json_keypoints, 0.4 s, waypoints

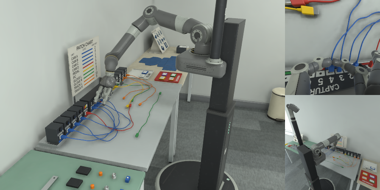R 623 207 61, 2 24 -97, -25 94 22, 0, tips 0 -14 158, 30 118 162, 0 8 160, -30 117 162. Base. Camera -402 1521 820, 45 -80 -40, -87 -50 1
{"arm": {"points": [620.6, 179.1, 177.7, 625.8, 198.0, 58.9, 620.7, 216.8, 63.4], "thumb": [0.0, -14.0, 158.2], "index": [30.3, 117.8, 162.1], "middle": [0.0, 8.3, 160.4], "ring": [-30.3, 117.4, 161.7]}, "base": [0.0, 0.0, 0.000]}

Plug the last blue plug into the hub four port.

{"arm": {"points": [630.3, 177.6, 172.3, 633.3, 194.8, 53.1, 627.4, 213.4, 57.4], "thumb": [0.0, -11.9, 157.1], "index": [30.3, 118.2, 161.8], "middle": [0.0, 4.3, 158.3], "ring": [-30.3, 117.6, 161.6]}, "base": [-0.2, 0.0, 0.000]}
